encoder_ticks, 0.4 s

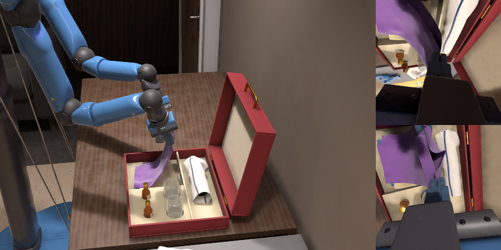R joints 26 13 101 25 -104 -110, 529 -335 226, 31 30 -90, 95 -1 32, 2. L joints -41 27 73 11 -69 125, 530 -228 201, 27 -47 -84, 95 -1 32, 3. Torso joints 812. Base. Camera 359 -1734 1172, 14 84 -53, 99 -16 1
2346,2198,3195,2330,867,792,2,1581,2354,2881,2173,1265,3465,3,812,0,0,2048

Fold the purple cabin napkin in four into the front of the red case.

2326,2246,3108,2316,888,799,0,1607,2403,2782,2204,1293,3437,0,812,0,0,2048
